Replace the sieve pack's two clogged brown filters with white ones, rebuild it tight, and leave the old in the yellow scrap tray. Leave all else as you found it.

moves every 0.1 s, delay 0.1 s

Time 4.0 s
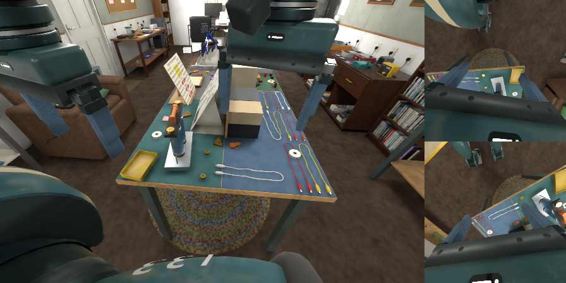C541 R519538307499600500409499541110e582496267 L451542298501600501408500539110e382507276 E523541

hold
E509501
E533504
E565509
E598514
E623517
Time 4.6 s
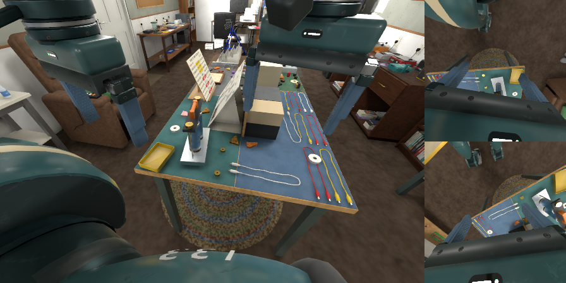C543 R536538301499600500420499560110e588495248 L468541307501600500419501559110e396506302 E536543

E636518
E634518
E617516
E588512
E552507
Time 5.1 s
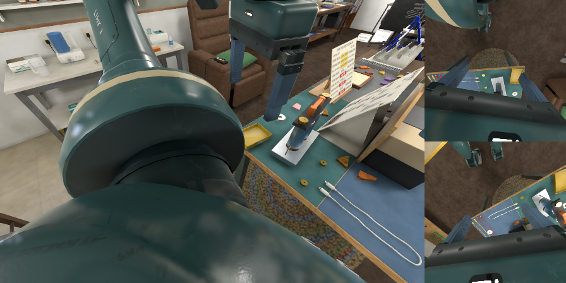C548 R573536263500600501475499597110e582494190 L524539310501600500473501596110e464504351 E575548

hold
hold
hold
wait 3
E498500
E486499
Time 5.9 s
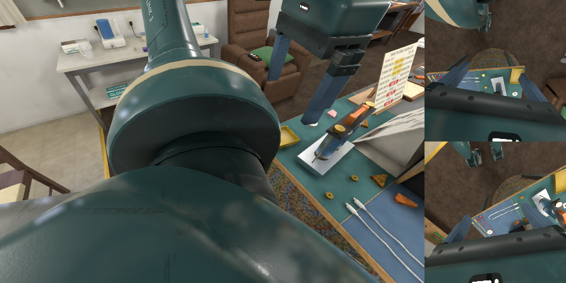C549 R576536257500600501483499598110e578493183 L531539308501600500482500598110e474504354 E580549

E464498
E437496
E408495
E383493
E361492
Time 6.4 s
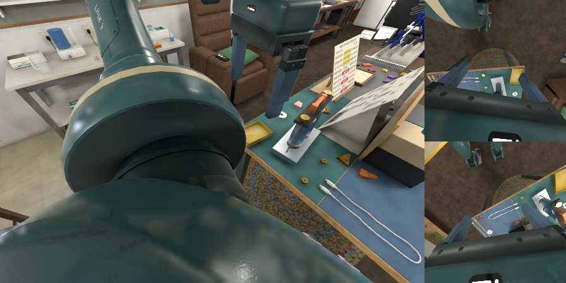C548 R565536278500600501455499589110e588494208 L507539313501600500454500589110e439504341 E563548

E345491
E335491
E331491
E333491
E343491
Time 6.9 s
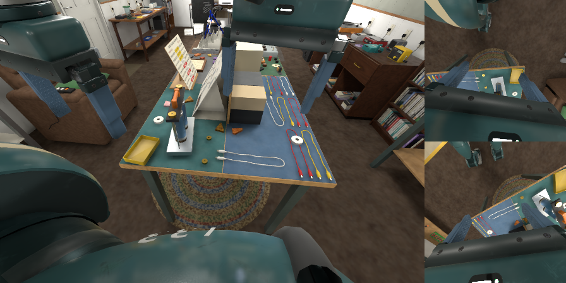C545 R505537310499600500403499524110e573495282 L440540289501600501403501523110e375505256 E513545

E358492
E379493
E405494
E434496
hold
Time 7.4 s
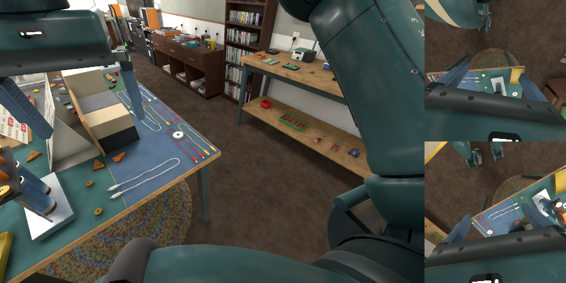C543 R451538294499600500410499456110e522496317 L415541236500600501411501455110e387506169 E474543

hold
hold
hold
hold
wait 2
B501500502
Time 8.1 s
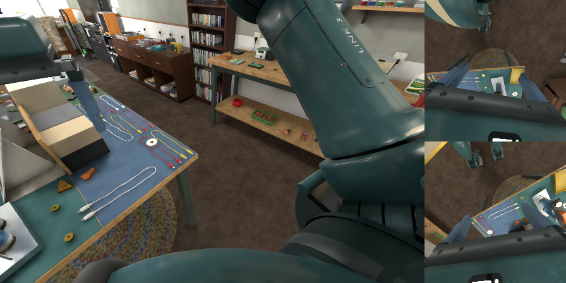C543 R446538290499600500414499448110e514496318 L415541229500600501415501447110e392506160 E469542

B507501511
B517504526
B527507542
B535509555
B541510564
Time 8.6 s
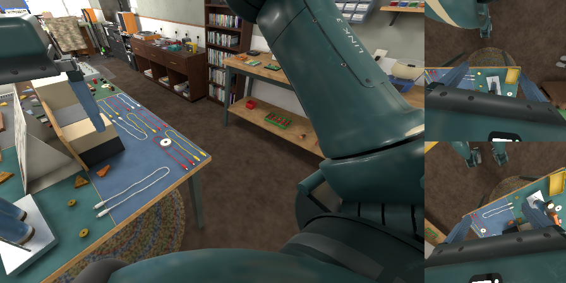C543 R446538290499600500414499448110e514496318 L415541229500600501415500447110e392506160 E469542

B544511568
B544511568
B540510564
B535509557
B528507545
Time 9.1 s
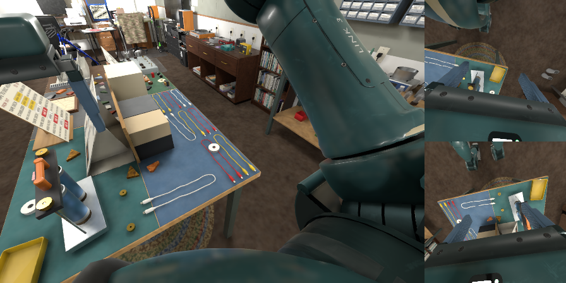C543 R446538290500600499414499448110e514496318 L415541229500600501415501447110e392506160 E469542

B519505530
B508502513
hold
hold
hold
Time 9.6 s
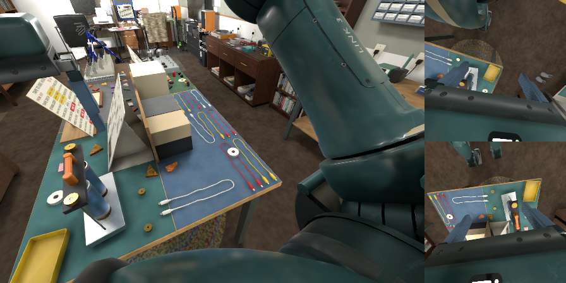C543 R446538290499600500414499448110e514496318 L415541229500600501415500447110e392506160 E469542

hold
hold
hold
R508509509500503500460
R515519520500507500460
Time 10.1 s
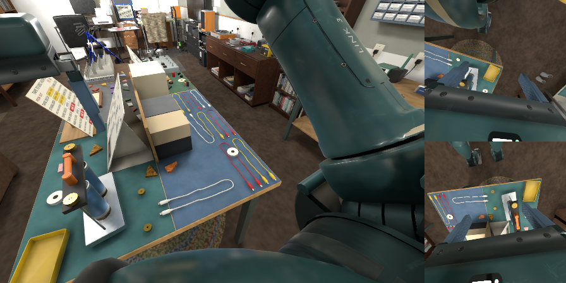C543 R447539291499600500413499450107e516496320 L415541229500600501415501447110e392506160 E469542

R521526530500511500462
R524530533500513500500
R526532534500514500500
R526532534500514500500e533514516
R526532535500515500500e533514513
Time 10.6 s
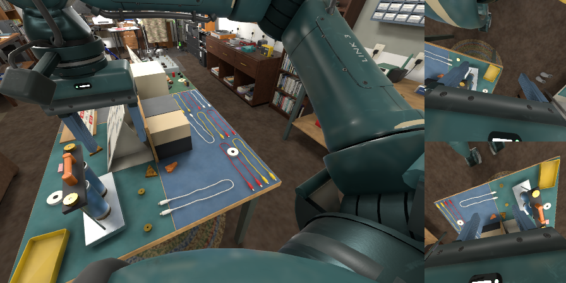C543 R460556308499600500404499472069e532504330 L415541229500600501415501447110e392506160 E469542

R526532535500515500500e531516512
R525532534500515500500
R525532534500516500500
R526532534500516499500
R525532534500516499500
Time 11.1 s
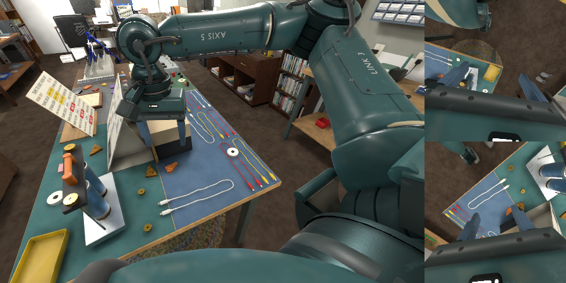C543 R474574327499600499400499501069e549515336 L415541229500600501415501447110e392506160 E469542

R525532534501516500500
R525532535501516500500e525514501
R526532535500516500500
R526532535500517500500
R526532534500517500500
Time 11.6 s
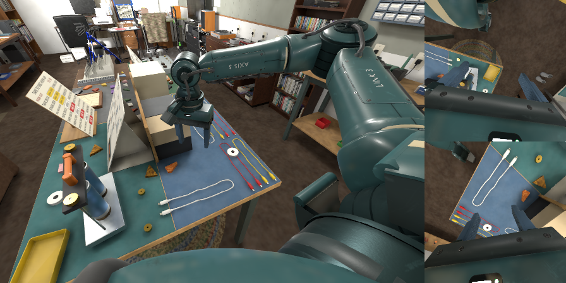C543 R489592346500600499405500532069e562524337 L415542229500600501415501447110e392506160 E469542

R525532534501516500500
R525532534501516500500
R525532534500515500500
R525532534500515500500e507511499
R526533534500515500500
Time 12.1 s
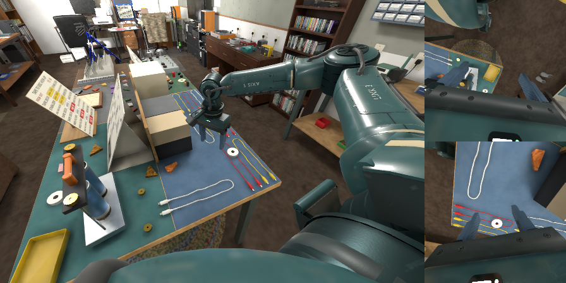C543 R503610365500600499419500559069e568532336 L415541229500600501415501447110e392506160 E469542

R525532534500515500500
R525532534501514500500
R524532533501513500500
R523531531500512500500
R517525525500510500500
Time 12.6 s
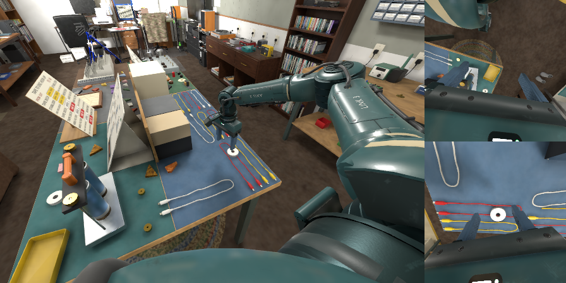C543 R517627383500600499437501578069e567541337 L415541229500600501415501447110e392506160 E469542

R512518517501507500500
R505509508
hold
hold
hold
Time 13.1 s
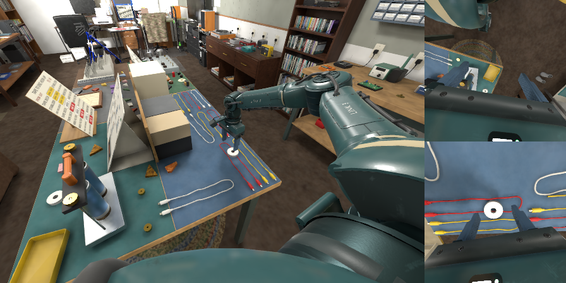C543 R520632387500600500442500581069e565544337 L415541229500600501415501447110e392506160 E469542

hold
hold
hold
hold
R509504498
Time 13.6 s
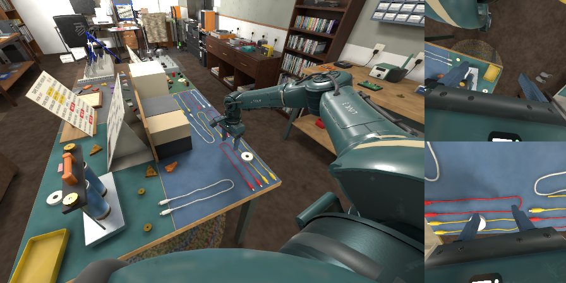C543 R520632387500600500442500581069e565544337 L415541229500600501415501447110e392506160 E469542

R518508496
R524511494
R524511493
R520511495
R512509497
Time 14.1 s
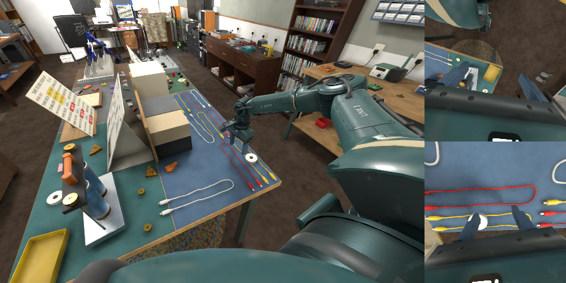C543 R531637384500600500442500581069e573546335 L415541229500600501415500447110e392506160 E469542

R506505499
hold
R500500500
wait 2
R509497497
R518495494
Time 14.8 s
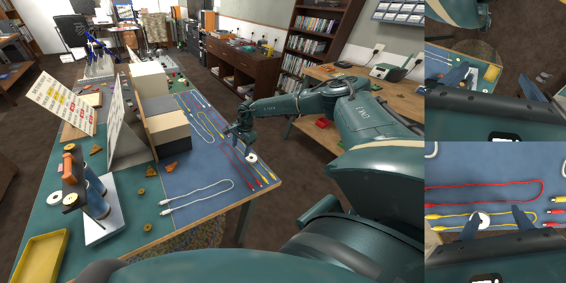C543 R533639384500600500442500581069e576546334 L415541229500600501415501447110e392506160 E469542

R524495490
R524498488
R519503489e514496493
R512506492
R505504496
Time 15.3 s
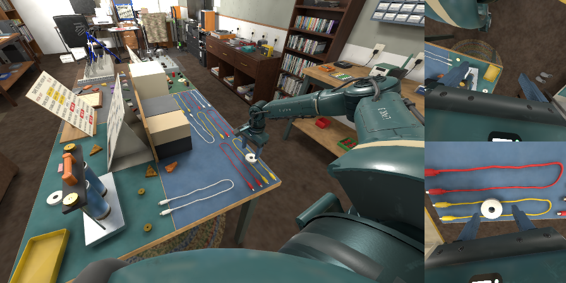C543 R544638378500600500442500581069e585544329 L415542229500600501415500447110e392506160 E469542

hold
R500501500
hold
hold
hold
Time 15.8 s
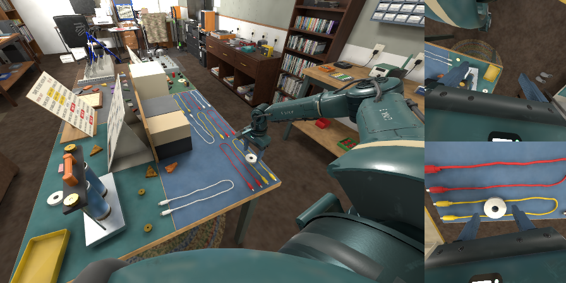C543 R545640378500600500442500581069e585544329 L415542229500600501415501447110e392506160 E469542

R500508500
R500516500
R500517500
R499513500
R500507500
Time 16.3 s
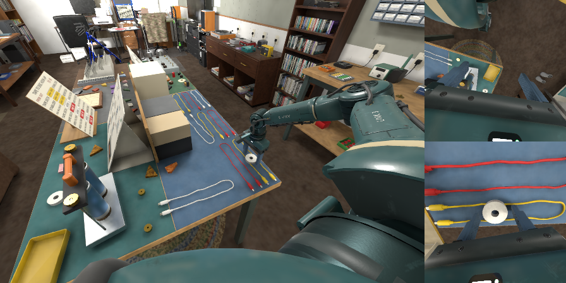C543 R545646378500600500442500581069e583547330 L415542229500600501415500447110e392506160 E469542

hold
hold
R500500500500500500473
hold
hold
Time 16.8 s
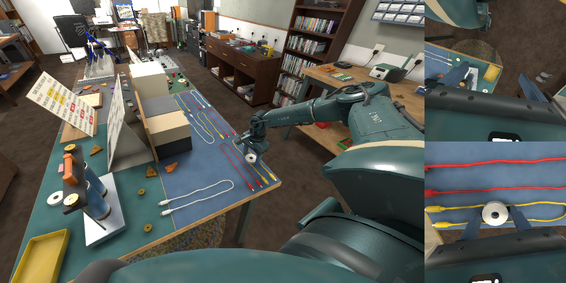C543 R545647378500600500442500581054e583547330 L415542229500600501415500447110e392506160 E469542

hold
hold
hold
R500495500
R499489499
R497481493500498500500
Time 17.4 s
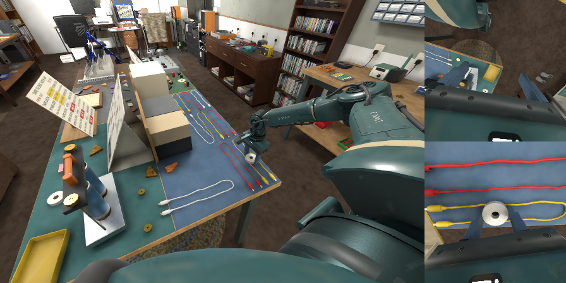C543 R545644378500600500442500581053e583546330 L415542229500600501415500447110e392506160 E469542

R495473486500496500500
R492464480500494500500
R489458475500491500500
R487455473500489500500
R487455473499489499500
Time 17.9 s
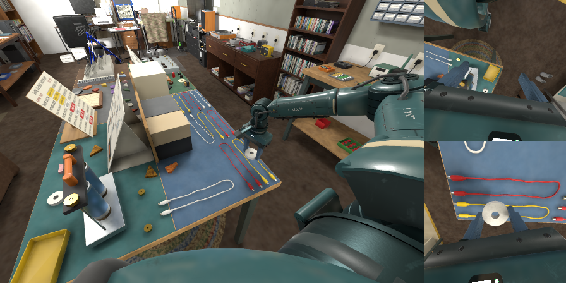C543 R540625366500600501431499573053e594540323 L415542229500600501415500447110e392506160 E469542

R487455473499489499500
R487456473499489500500
R486455474499488500500
R486455474499487500500
R485456474499488500500e499489499
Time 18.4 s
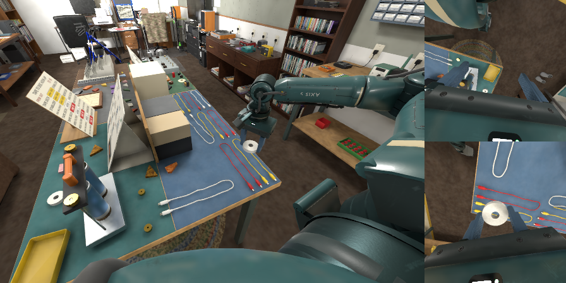C543 R532600352500600500417499556053e599536319 L415542229500600501415500447110e392506160 E469542

R485455474500488499500
R485455474500488499500
R484456473499488500500
R484457472499489500500
R484458470499489500500
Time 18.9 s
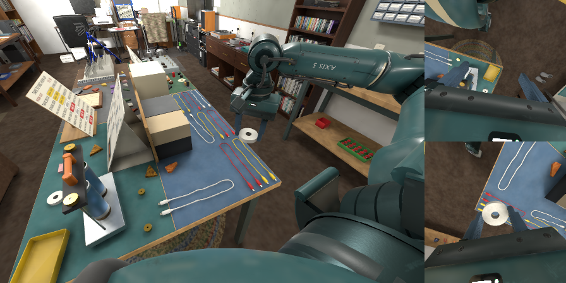C543 R524575338500600501407499536053e596529320 L415541229500600501415500447110e392506160 E469542

R484462467499490500500e487479506
R486468466499492500500
R490482470499495500500
R494495476
R497500487
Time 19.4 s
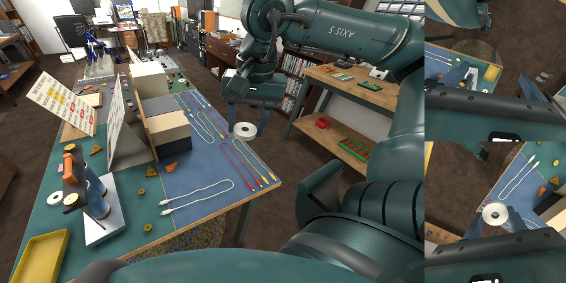C543 R517562321500600500403500525053e591521322 L415542229500600501415500447110e392506160 E469542

R499500496500500500500
hold
hold
E508501
E532506
E565511
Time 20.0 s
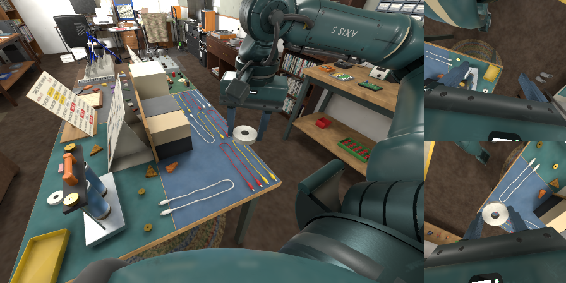C543 R519562320500600500404500527053e592521321 L415542231500600501414500449110e391506162 E470543

E595516
E611519
E608518
E585514
E551509
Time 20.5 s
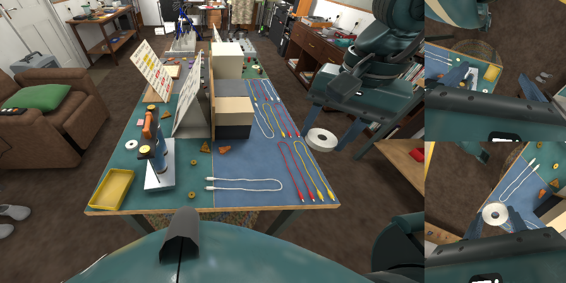C548 R561560300500600500429500570053e626519265 L426540272500600501400501497110e372504224 E499547

hold
hold
hold
hold
hold
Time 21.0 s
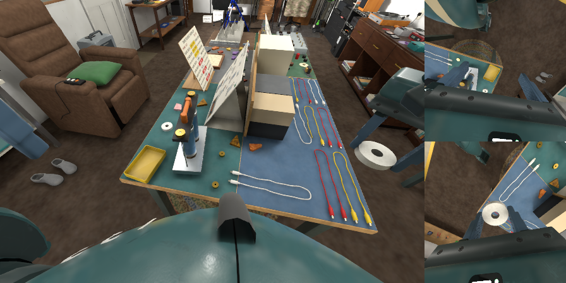C549 R569559292500600500438500578053e629519249 L432539281501600501400501510110e373504240 E506549

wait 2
B499501499
B498504498
B498506496
B498508495
B497510494
B496512492
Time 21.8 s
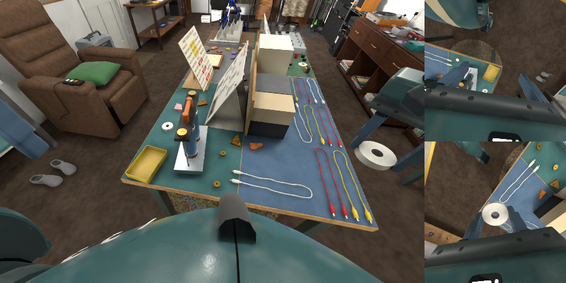C549 R569559292500600500438500578053e629519249 L432539281500600501400500510110e373504240 E506549

B495514491
B494516490
B494518489
B493521487
B493523486
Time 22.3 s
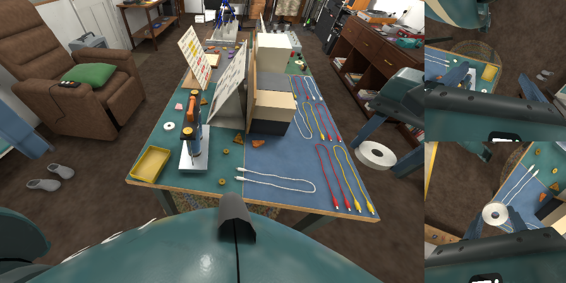C549 R569559292500600500438500578053e629519249 L432539281500600501400500510110e373504240 E506549

B492524485
B492525484
B491527483
B490529482
B490530481
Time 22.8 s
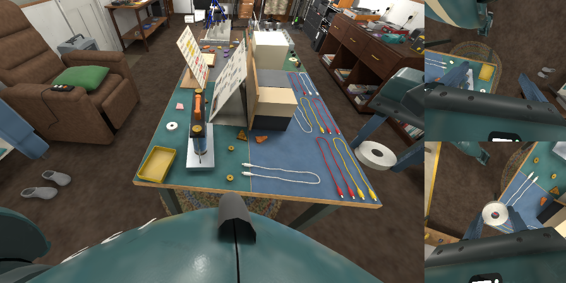C549 R569559292500600500438500578053e629519249 L432539281500600501400500510110e373504240 E506549

B490532481
B489533480
B489534478
B489535478
B488537477
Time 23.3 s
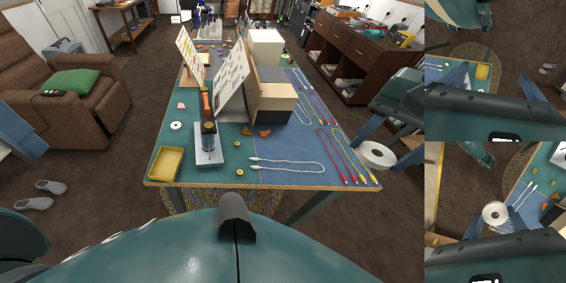C549 R569559292500600500438500578053e629519249 L432539281501600501400500510110e373504240 E506549

B488538477
B488538477
B488539476
B487540475
B487540475
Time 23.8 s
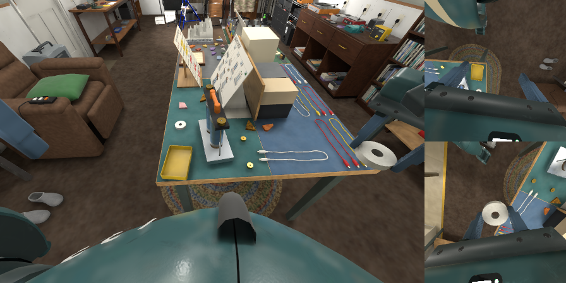C549 R569559292500600500438500578053e629519249 L432539281501600501400500510110e373504240 E506549

B487540475
B487540475
B487540475
B487540475
B487540475
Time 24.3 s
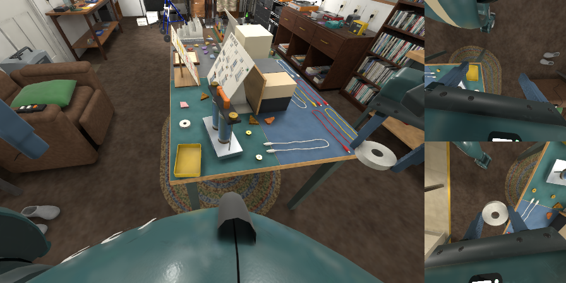C549 R569559292500600500438500578053e629519249 L432539281501600501400500510110e373504240 E506549

B487540475
B488540475
B488539476
B488538477
B488537477
